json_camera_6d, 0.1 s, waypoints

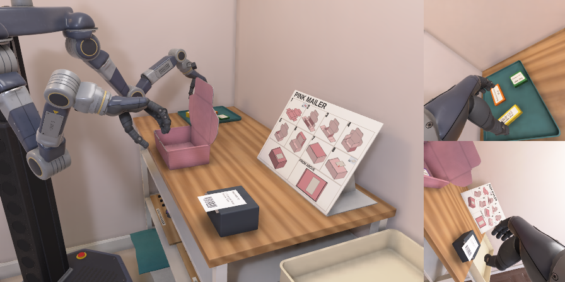R -147 -13 856, 56 81 18, 70 -57 42, 47, tips 15 16 124, 21 78 126, 4 78 126, -13 78 122, -28 81 109. L -65 -235 1729, 0 93 37, -81 21 -55, 92, tips 15 7 124, 21 -100 125, 4 -100 125, -12 -101 121, -27 -97 106. Base. Camera 1419, 0 -93 -38
{"right": {"position": [-0.147, -0.013, 0.856], "rotation": [-0.442, 0.111, 0.890, 0.702, -0.574, 0.421], "gripper": 0.047, "thumb": [0.015, 0.016, 0.124], "index": [0.021, 0.078, 0.126], "middle": [0.004, 0.078, 0.126], "ring": [-0.013, 0.078, 0.122], "little": [-0.028, 0.081, 0.109]}, "left": {"position": [-0.065, -0.235, 1.729], "rotation": [0.593, 0.299, -0.748, -0.805, 0.214, -0.553], "gripper": 0.092, "thumb": [0.015, 0.007, 0.124], "index": [0.021, -0.100, 0.125], "middle": [0.004, -0.100, 0.125], "ring": [-0.012, -0.101, 0.121], "little": [-0.027, -0.097, 0.106]}, "base": [0.000, 0.000, 0.000]}

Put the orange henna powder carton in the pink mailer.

{"right": {"position": [-0.147, -0.013, 0.855], "rotation": [-0.444, 0.114, 0.889, 0.700, -0.575, 0.423], "gripper": 0.047, "thumb": [0.015, 0.016, 0.124], "index": [0.021, 0.078, 0.126], "middle": [0.004, 0.078, 0.126], "ring": [-0.012, 0.078, 0.122], "little": [-0.028, 0.080, 0.109]}, "left": {"position": [-0.025, -0.242, 1.790], "rotation": [0.614, 0.299, -0.731, -0.790, 0.226, -0.571], "gripper": 0.093, "thumb": [0.015, 0.007, 0.124], "index": [0.021, -0.100, 0.125], "middle": [0.004, -0.100, 0.125], "ring": [-0.012, -0.101, 0.121], "little": [-0.028, -0.100, 0.104]}, "base": [0.000, 0.000, 0.000]}
